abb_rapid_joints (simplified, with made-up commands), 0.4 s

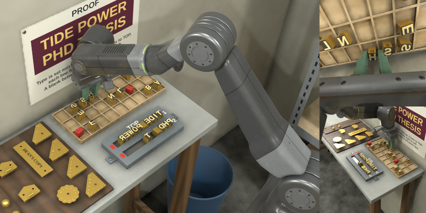R joints -11 51 61 -6 58 31, 720 43 33, 17 -6 -98, 30 95 0, 21. Torso joints 407. Camera -40 883 1149, 37 -60 -71, -80 -59 8
MoveAbsJ [-11.1,51.4,61.4,-5.8,58.3,31.1], v10, fine, tool0;
g_MoveTo 21.0;
Set_torso [406.7];

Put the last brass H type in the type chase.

MoveAbsJ [-11.0,51.4,61.4,-5.8,58.4,31.1], v10, fine, tool0;
g_MoveTo 0.0;
